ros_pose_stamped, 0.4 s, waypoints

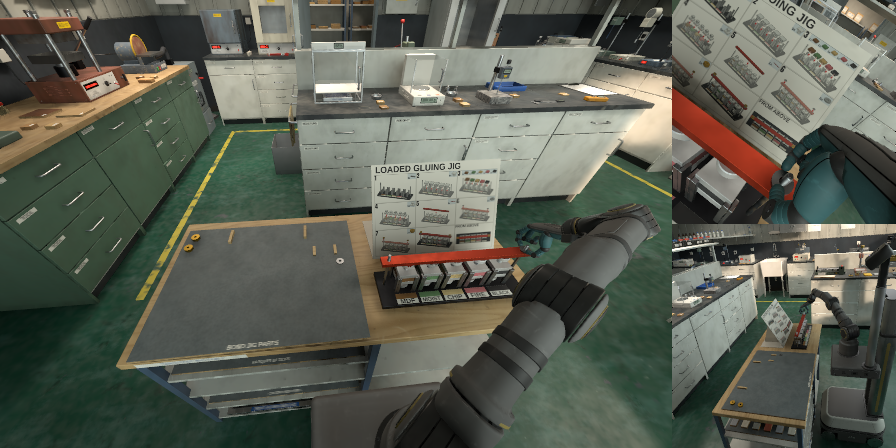R 429 -409 126, -3 25 -97, 100 -1 -3, 10, tips 13 23 91, 15 53 91, 5 38 53. Base. Camera 23 149 632, 74 -8 -67, -10 -99 0
pose: {position: {x: 0.4289, y: -0.4087, z: 0.1261}, orientation: {x: -0.706, y: -0.698, z: -0.078, w: 0.098}}
gripper: {position: 0.0100}
thumb: {thumb_x: 0.0128, thumb_y: 0.0230, thumb_z: 0.0912}
index: {index_x: 0.0147, index_y: 0.0531, index_z: 0.0914}
middle: {middle_x: 0.0050, middle_y: 0.0381, middle_z: 0.0526}
base: {forward: 0.0000, left: 0.0000, turn_left: 0.000}

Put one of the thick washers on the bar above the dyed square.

pose: {position: {x: 0.4291, y: -0.4086, z: 0.1245}, orientation: {x: -0.707, y: -0.696, z: -0.079, w: 0.098}}
gripper: {position: 0.0062}
thumb: {thumb_x: 0.0133, thumb_y: 0.0245, thumb_z: 0.0912}
index: {index_x: 0.0152, index_y: 0.0516, index_z: 0.0909}
middle: {middle_x: 0.0050, middle_y: 0.0377, middle_z: 0.0529}
base: {forward: 0.0000, left: -0.0002, turn_left: 0.000}
